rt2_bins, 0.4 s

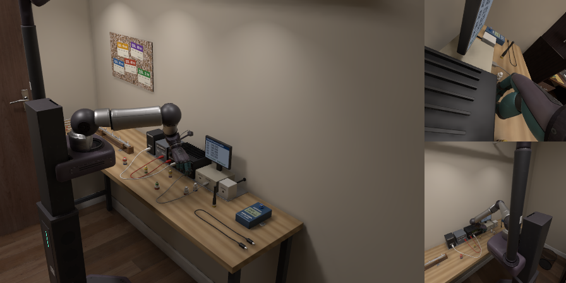R 541 -66 46, 9 -9 -99, -23 -97 6, 7, tips 12 35 124, 24 57 127, 5 57 126, -10 43 56, -22 42 51. Base. Camera -536 -1418 969, 62 67 -40, 74 -67 4

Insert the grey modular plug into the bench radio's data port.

0 129 127 127 128 128 128 255 128 128 128 128 128 128 128 128 128 128 128 128 128 128 128 128 128 128
